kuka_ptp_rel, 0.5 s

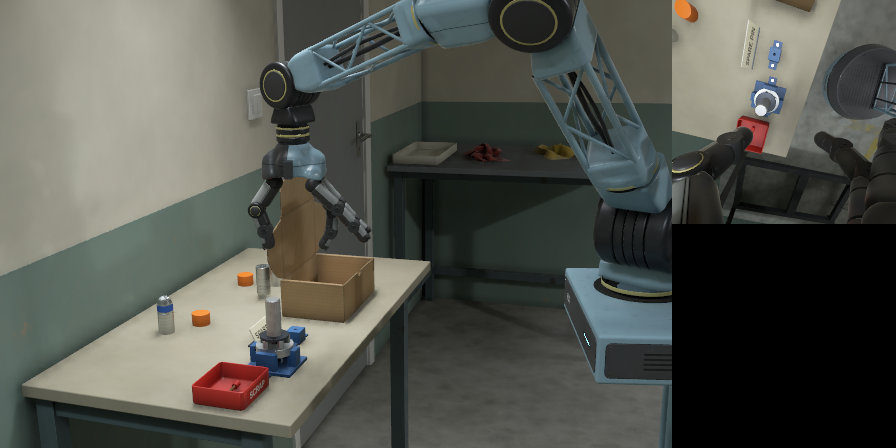R joints -53 37 -74 103 38 70 148, 672 9 253, 0 0 -100, -100 0 0, 79, tips 0 -52 176, 30 121 160, 0 50 178, -30 125 157. Torso joints 468. Camera 410 1444 641, 13 -96 -24, -99 -12 -3

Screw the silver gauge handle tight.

END
